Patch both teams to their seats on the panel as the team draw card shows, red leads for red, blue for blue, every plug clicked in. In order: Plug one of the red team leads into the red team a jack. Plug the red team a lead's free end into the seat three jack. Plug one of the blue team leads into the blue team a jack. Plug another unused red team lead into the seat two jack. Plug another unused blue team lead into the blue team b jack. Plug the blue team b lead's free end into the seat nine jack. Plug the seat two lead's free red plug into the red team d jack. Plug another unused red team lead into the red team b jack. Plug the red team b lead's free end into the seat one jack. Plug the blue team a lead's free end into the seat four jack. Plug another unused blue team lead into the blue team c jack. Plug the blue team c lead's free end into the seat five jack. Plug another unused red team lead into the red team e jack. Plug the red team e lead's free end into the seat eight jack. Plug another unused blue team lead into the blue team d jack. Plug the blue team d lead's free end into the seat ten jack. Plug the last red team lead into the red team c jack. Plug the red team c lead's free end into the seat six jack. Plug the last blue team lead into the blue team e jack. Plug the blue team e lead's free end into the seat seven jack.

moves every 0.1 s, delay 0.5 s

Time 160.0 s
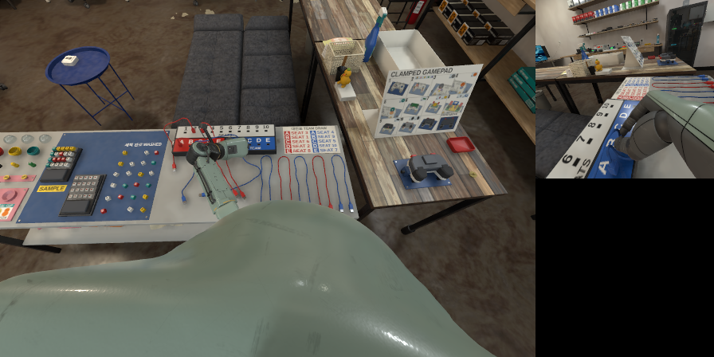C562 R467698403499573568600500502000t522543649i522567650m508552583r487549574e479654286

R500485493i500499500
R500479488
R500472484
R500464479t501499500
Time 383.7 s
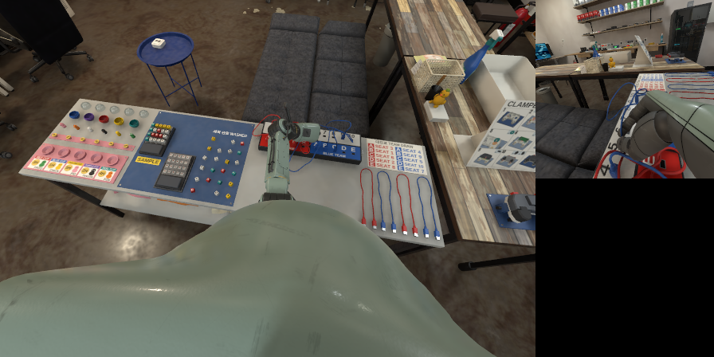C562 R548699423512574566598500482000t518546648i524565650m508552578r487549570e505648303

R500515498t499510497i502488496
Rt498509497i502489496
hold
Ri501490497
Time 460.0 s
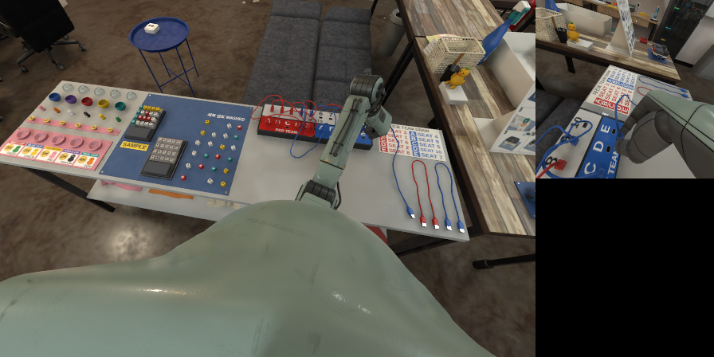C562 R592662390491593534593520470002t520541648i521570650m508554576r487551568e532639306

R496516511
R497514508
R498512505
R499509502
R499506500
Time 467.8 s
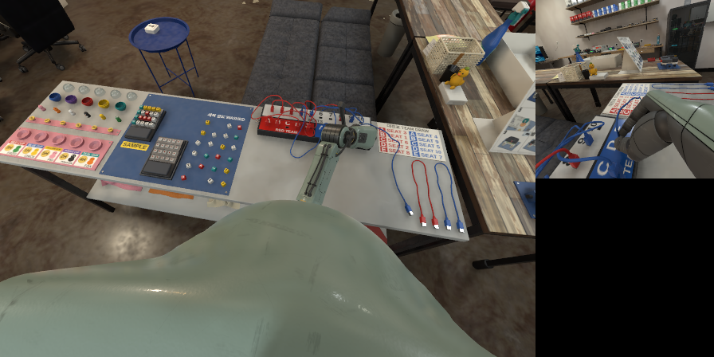C562 R590671394513573567598500482000t523544648i522565650m508554578r487550569e518656283

Rt498509498i502491497r500500501
R500508501t498505498i501496498m500500502r500500503
R500506501t497497500i499506500m500499506r500499506
R501503501t497492500i498512500m500499509r500497508
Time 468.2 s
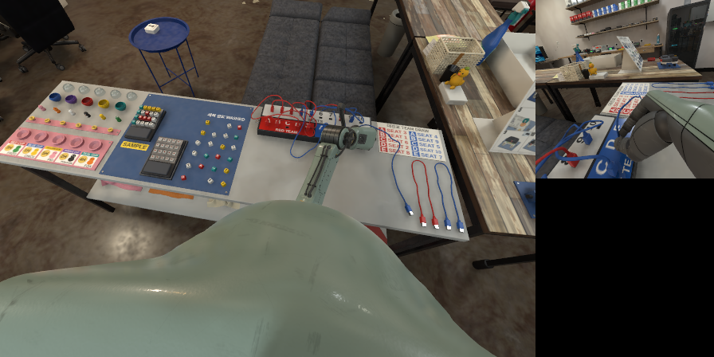C562 R590672394513573567598500482000t523544648i522565650m508554577r487551568e518656283

R501500501t497491501i498513501m500498506r500498507
R501497500t497492500i499511500m500499504
R500494499t498496500i499504500m500500502
R499490497t500499500i499500500
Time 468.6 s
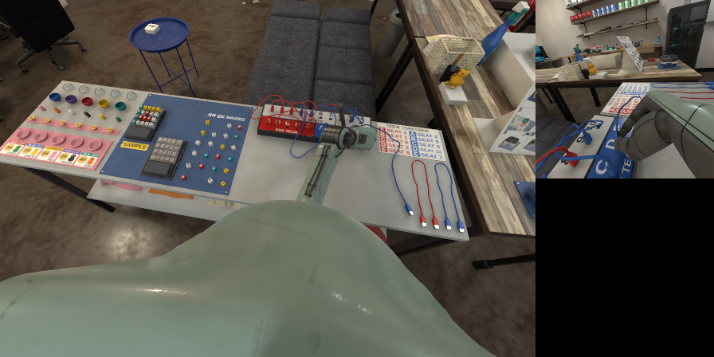C562 R590672394513574567598500482000t523544648i523565650m508554580r487550571e518656283

R498484493t500501500i500499500
R498477487
R497470482i500499500
R496462478
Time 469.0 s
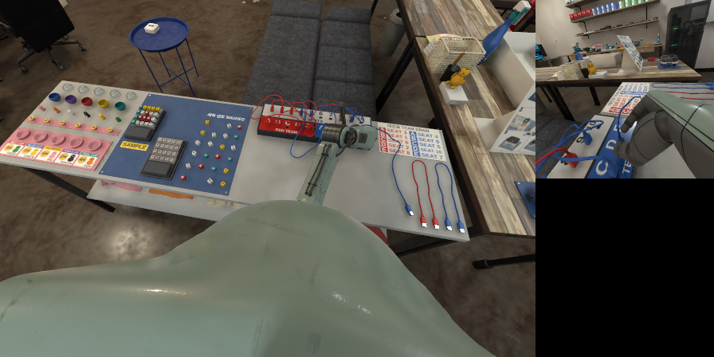C562 R590672393512574566598500482011t520535649i521578650m508552588r487548579e517656283

R498458474498499500500
R509466466492497500500
R521477460485495500500
R528489457480493499500
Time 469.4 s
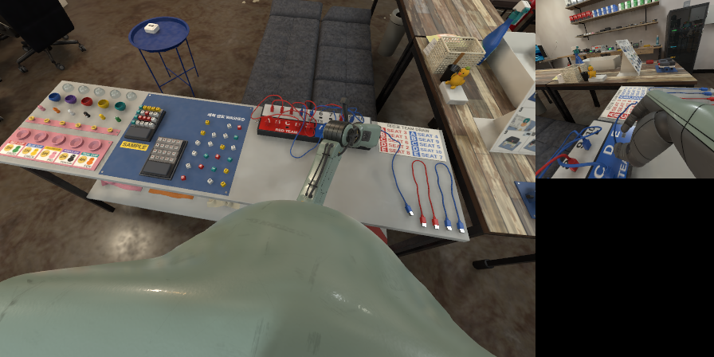C562 R589663389512574566598500482011t519535648i521578650m508552589r487548579e517656282

R531500456477492499500
R531506457476491499500
R529509459476491499500
R528511460476492499500
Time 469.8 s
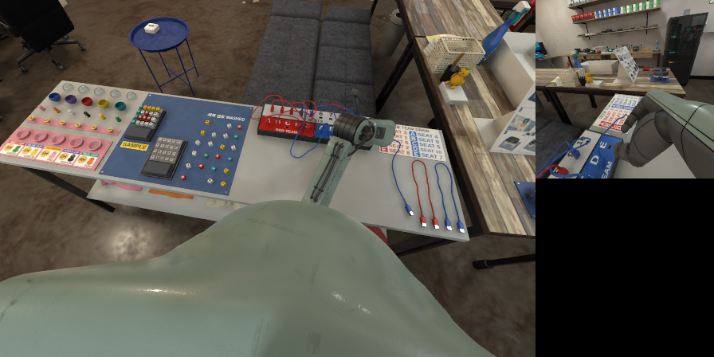C562 R591648375511579560599498484011t519535648i521577650m508552589r487548579e519656281

R528512461475492498500
R527514462475492498500
R527516461476492498500
R527517461478492499500
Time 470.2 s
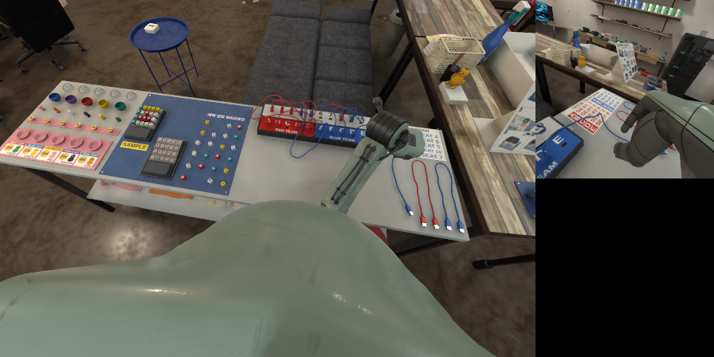C562 R603648354506595531600494499011t519535648i521577650m508552589r487548579e528654282

R525518463480493499500
R522518469484494498500
R518517474488496498500
R514515478492498499500
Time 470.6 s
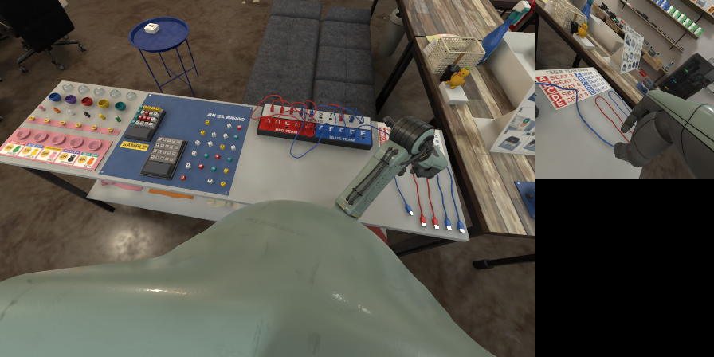C562 R616655335506600494599495514011t519535648i521577650m508552589r487548579e535652282

R510512484495498499500
R505506491
hold
R500500500
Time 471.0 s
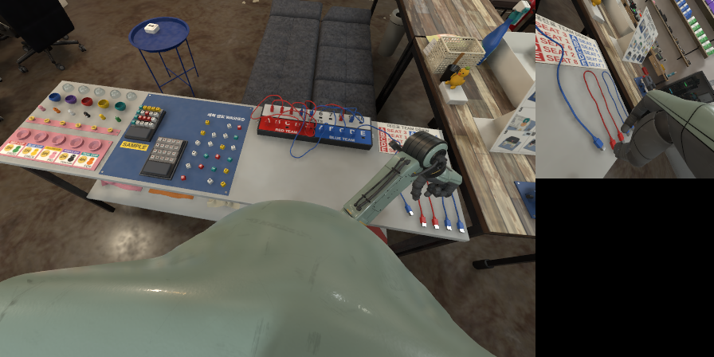C562 R626662318509594468597499525011t519535648i521577650m508552589r487548579e537652278

hold
hold
hold
R499500501
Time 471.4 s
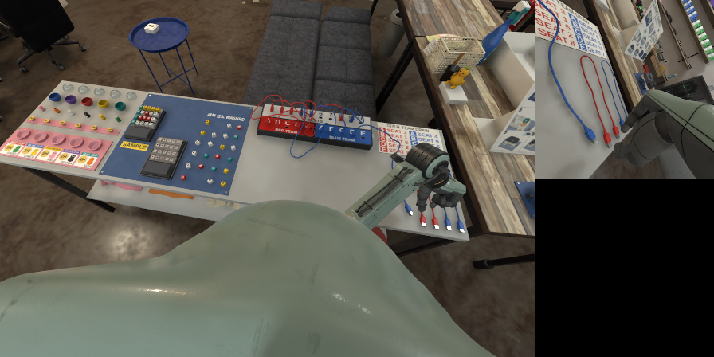C562 R630666312510592462596500527011t519535648i521577650m508552589r487548579e537653275

R499500502
B500500499
B500500497
R499500501 B500500496
B500500496
R498499502500499500500 B500500496
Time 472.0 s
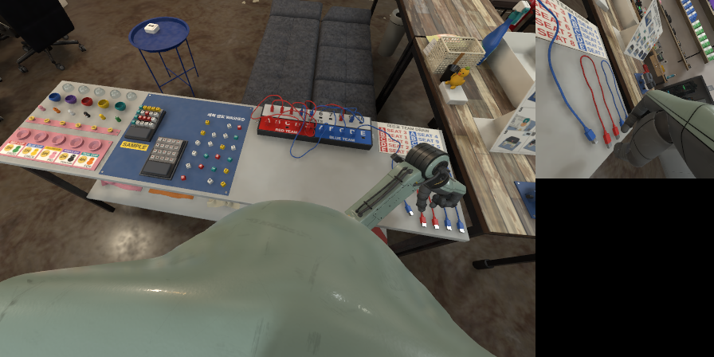C562 R630666312511592462596500527011t519535648i521577650m508552589r487548579e537653275

R497499504 B500500495
R497500505500499500500 B500500494
R497500504 B500500493
R497500504500499500500 B500500493
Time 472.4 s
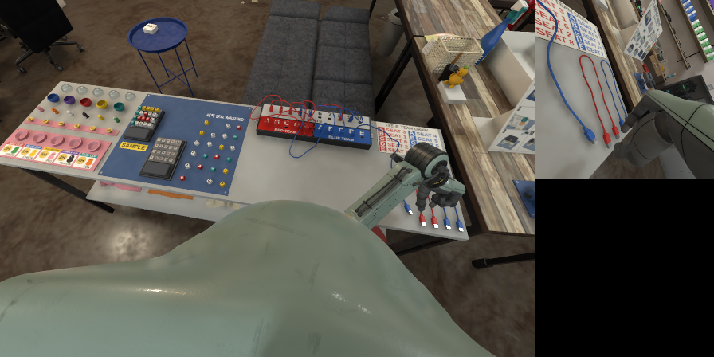C562 R630666313511592462596500527011t519535648i521577650m508552589r487548579e537653275

R496500506 B500500492
R495500507500498500500 B500500491
R495500507 B500500491
R494500508500498501500 B500500491
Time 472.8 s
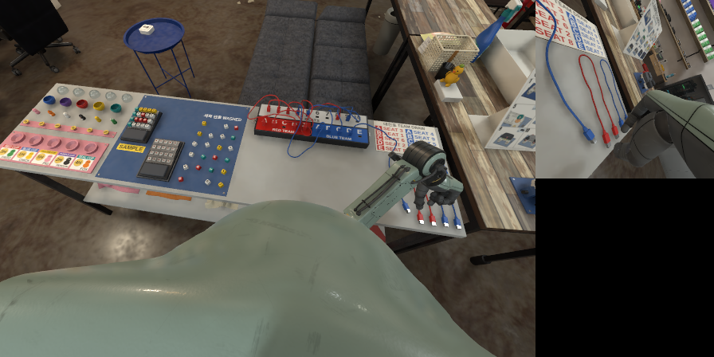C562 R629666314511592462596500528011t519535648i521577650m508552589r487548579e536653276

R494500509500498501500 B500500490
R494500508500498500500 B500500488
R493500508 B500500488
R492500509500498500500 B500500488
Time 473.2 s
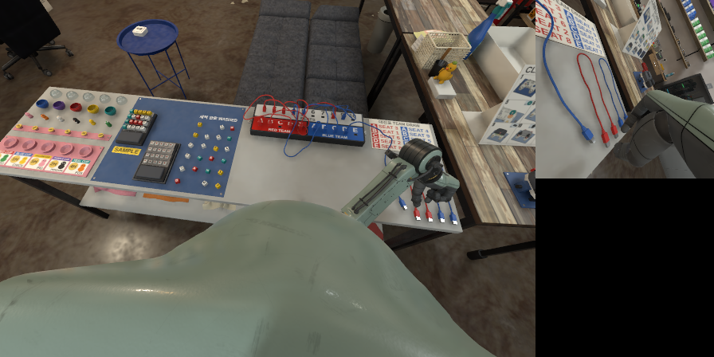C562 R627666317512592463595500530011t519535648i521577650m508552589r487548579e535653276

R492500511500497500500 B500500487
R492500511500497500500 B500500486
R491500511500498500500 B500500486
R490500511500498500500 B500500485
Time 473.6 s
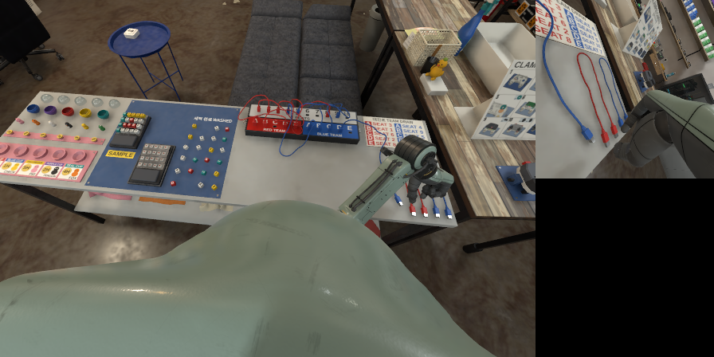C562 R625666321513592463594500533011t519535648i521577650m508552589r487548579e535653277

R490500512500497500500 B500500484
R489500513501497500500 B500500484
R488500513501497501500 B500500484
R488500513500496501500 B500500483
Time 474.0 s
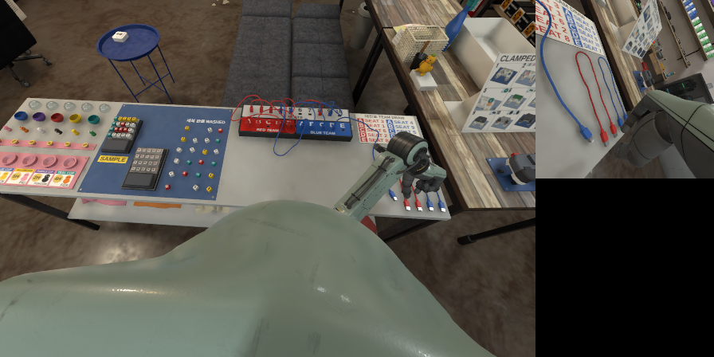C562 R621666325514592463593500536011t519535648i521577650m508552589r487548579e533653278

R488500513500496500500 B500500482
R487500513500497500500 B500500482
R486500514500497500500 B500500482
R486500514500496500500 B500500481
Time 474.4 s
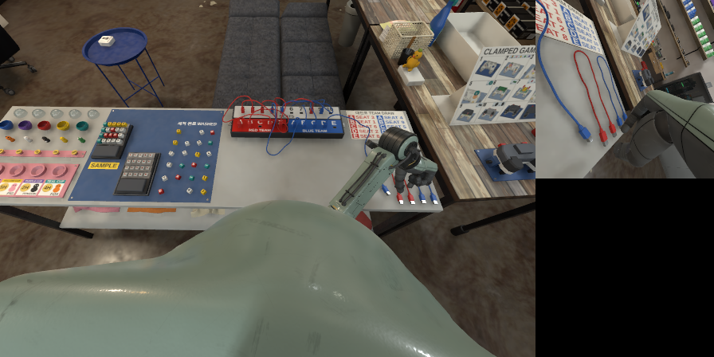C562 R617666331516592464592500540011t519535648i521577650m508552589r487548579e531654280

R485500514500496500500 B500500480
R485500514500496500500 B500500480
R484500514500496500500 B500500480
R483500515500496500500 B500500479
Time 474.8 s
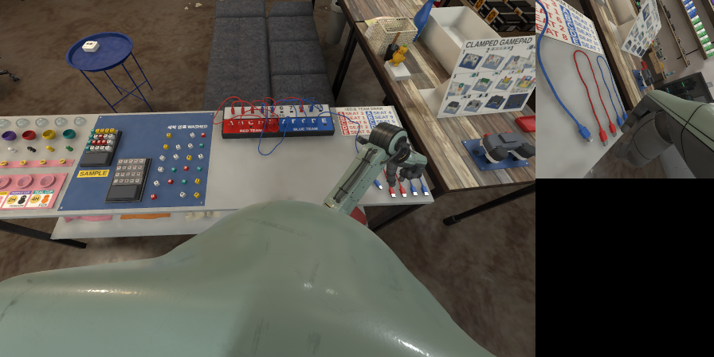C562 R611666337517592465589500545011t519535648i521577650m508552589r487548579e529654281

R483500515500496501500 B500500479
R482500514500496501500 B500500479
R482500514501496500500 B500500478
R481500514501496500500 B500500478
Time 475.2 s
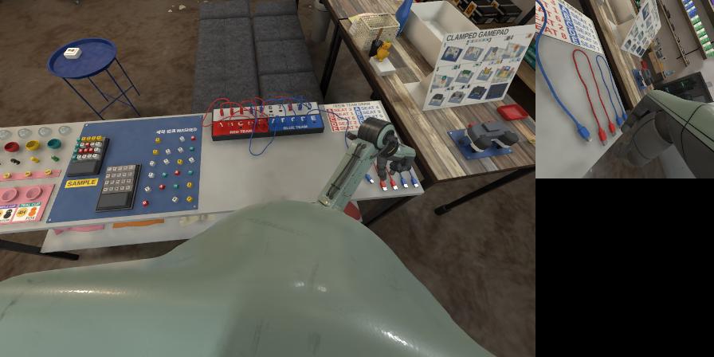C562 R605666343520592466586500550011t519535648i521577650m508552589r487548579e526654283

R481500514500496500500 B500500477
R480500514500496500500 B500500477
R479500514500495501500 B500500477
R479500514500495501500 B500500477
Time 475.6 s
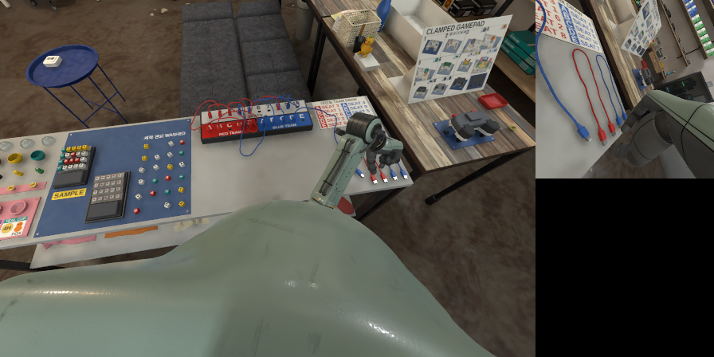C562 R596666351522592467583500556011t519535648i521577650m508552589r487548579e523654284

R479500514500496500500 B500500476
R478500513500496500500 B500500476
R477500513500495500500 B500500476
R477500513500495500500 B500500476
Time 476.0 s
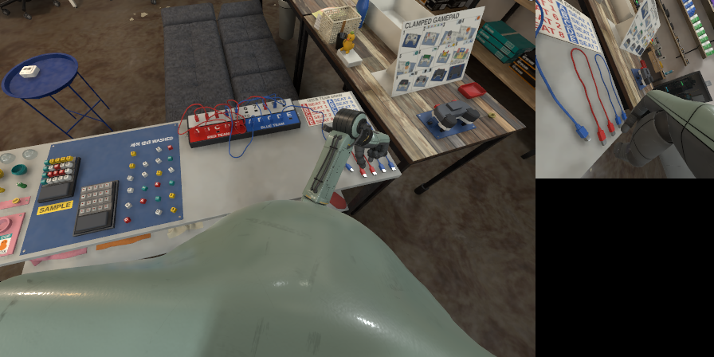C562 R589666356524592469579500561011t519535648i521577650m508552589r487548579e520654285

R477500512500495501500 B500500476
R476500512500495501500 B500500476
R476499512500495500500 B500500475
R476500512500495500500 B500500475
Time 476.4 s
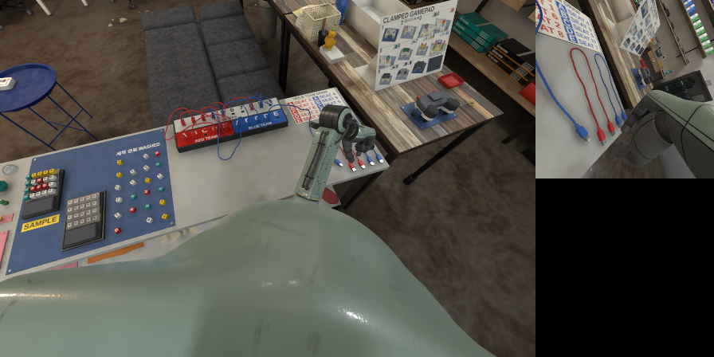C562 R579666363526592471575500566011t519535648i521577650m508552589r487548579e517654287

R475500511500495500500 B500500475
R475500510500495500500 B500500476
R474500510500495501500 B500500476
R474500510500495501500 B500500475
